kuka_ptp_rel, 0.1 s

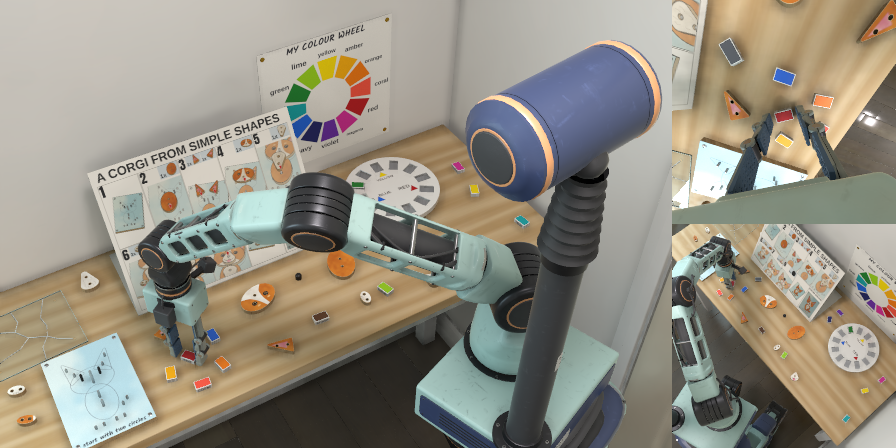R joints -49 53 -29 83 30 51 83, 529 295 28, 1 1 -100, -95 -31 -1, 42. Torso joints 316. Base. Camera -346 835 1314, 48 -53 -70, -76 -65 -2

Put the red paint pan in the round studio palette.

PTP_REL {A1 0.03, A2 0.06, A3 0.01, A4 -0.10, A5 0.00, A6 0.04, A7 0.01}
GRIP(24.3)
